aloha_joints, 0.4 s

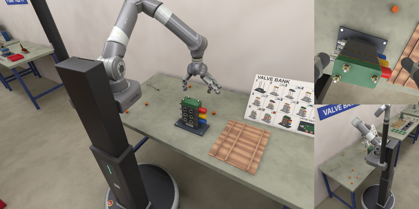R joints -11 48 -65 120 41 62 -25, 402 -308 248, 0 0 -100, 16 -99 0, 122, tips 0 -75 176, 30 124 157, 0 70 178, -30 125 157. Torso joints 938. Base. Camera -505 -676 860, 65 49 -59, 53 -84 -12
[-0.184, 0.843, -1.143, 2.088, 0.719, 1.086, -0.433, 0.80, 0.000, -0.075, 0.176, 0.030, 0.124, 0.157, 0.000, 0.070, 0.178, -0.030, 0.125, 0.157, 0.938, 0.000, 0.000, 0.000]

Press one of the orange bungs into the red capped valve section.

[-0.304, 0.937, -1.074, 1.926, 0.717, 1.136, -0.254, 0.61, 0.000, -0.063, 0.176, 0.030, 0.125, 0.157, 0.000, 0.051, 0.178, -0.030, 0.125, 0.157, 0.938, 0.000, 0.000, -0.001]
